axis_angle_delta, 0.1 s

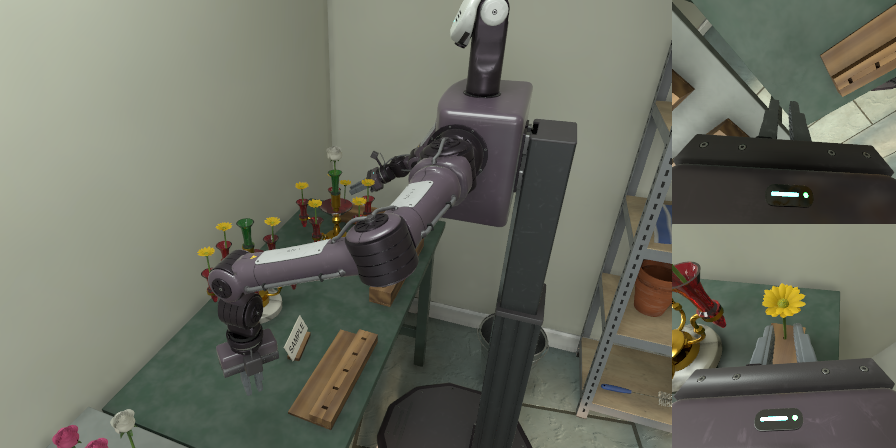R 555 -494 128, 83 23 -50, 27 -96 0, 24. L 375 541 191, 0 0 -100, -66 -75 0, 12. Base. Camera -72 1105 984, 35 -79 -51, -92 -39 -3

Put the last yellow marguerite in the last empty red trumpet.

right position: 0.7 0.3 -0.5; rotation: -0.93 -0.34 -0.16 0.2
left position: 0.0 0.0 0.0
base: 0.0 0.0 0.0
